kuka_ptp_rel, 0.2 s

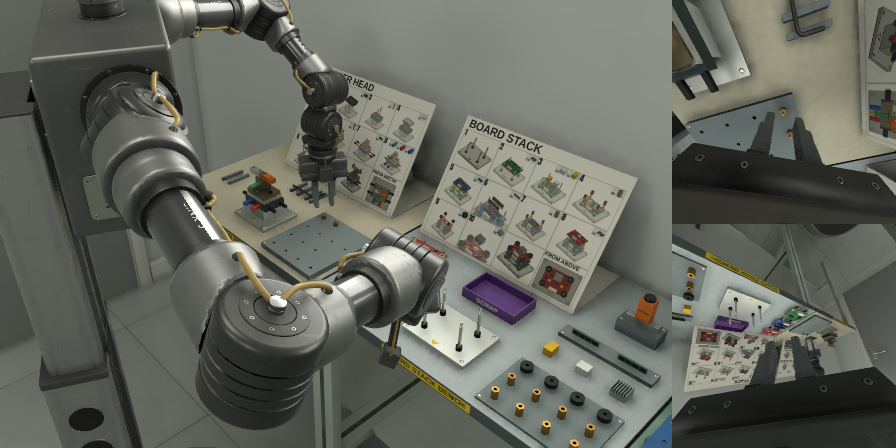R joints 53 80 -71 123 -42 12 55, 400 -310 1107, 19 68 -71, -97 26 -1, 21. L joints 81 39 -122 99 -54 -12 53, 462 311 924, 0 0 -100, 100 -8 0, 26. Torso joints 930. Base. Camera 97 -1057 1774, 23 81 -54, 96 -29 -1

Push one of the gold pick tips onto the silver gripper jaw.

R: PTP_REL {A1 0.03, A2 -0.03, A3 0.01, A4 0.02, A5 -0.04, A6 -0.03, A7 0.05}
L: PTP_REL {A1 -0.66, A2 -0.12, A3 -0.07, A4 -0.60, A5 0.53, A6 -0.20, A7 -0.46}
